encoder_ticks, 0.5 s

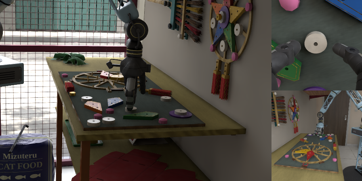R joints 49 31 9 118 -9 32 -73, 485 -376 49, 0 0 -100, 77 63 0, 57, tips 0 -41 176, 30 125 157, 0 39 178, -30 125 157. Torso joints 468. Base. Camera -670 -1577 517, 68 69 -25, 72 -69 5
2608,2399,2153,3390,1949,2413,1216,57,0,-41,176,30,125,157,0,39,178,-30,125,157,468,0,0,2048

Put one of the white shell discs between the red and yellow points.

2604,2416,2148,3391,1944,2395,1219,53,0,-37,176,30,126,156,0,36,178,-30,124,157,468,0,0,2048
